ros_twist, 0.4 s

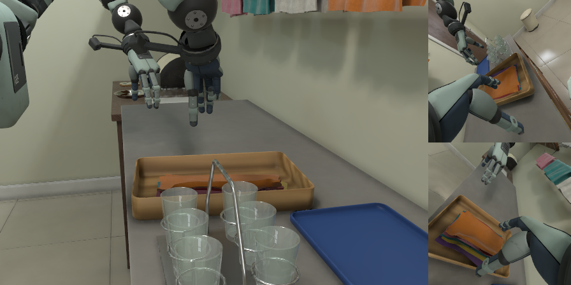R 442 -201 183, 0 0 -100, 45 90 0, 81, tips 12 -10 103, 20 88 105, 6 89 105, -8 34 55. L 372 45 165, 1 -1 -100, -30 95 -1, 81, tips 13 11 103, 20 -89 104, 5 -89 106, -8 -34 55. Base. Camera 276 -868 342, 26 92 -29, 96 -28 0

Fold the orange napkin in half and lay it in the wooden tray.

right_twist: {linear: {x: -0.133, y: -0.043, z: 0.035}, angular: {x: -0.02, y: 0.01, z: -0.27}}
right_gripper: {position: 0.081}
right_thumb: {thumb_x: 0.000, thumb_y: 0.000, thumb_z: 0.000}
right_index: {index_x: 0.000, index_y: 0.000, index_z: 0.000}
right_middle: {middle_x: 0.000, middle_y: 0.000, middle_z: 0.000}
right_ring: {ring_x: 0.000, ring_y: 0.000, ring_z: 0.000}
left_twist: {linear: {x: -0.010, y: 0.145, z: 0.027}, angular: {x: 0.00, y: 0.01, z: 0.29}}
left_gripper: {position: 0.081}
left_thumb: {thumb_x: 0.000, thumb_y: 0.000, thumb_z: 0.000}
left_index: {index_x: 0.000, index_y: 0.000, index_z: 0.000}
left_middle: {middle_x: 0.000, middle_y: 0.000, middle_z: 0.000}
left_ring: {ring_x: 0.000, ring_y: 0.000, ring_z: 0.000}
cmd_vel: {linear: {x: 0.000, y: 0.000}, angular: {z: 0.000}}
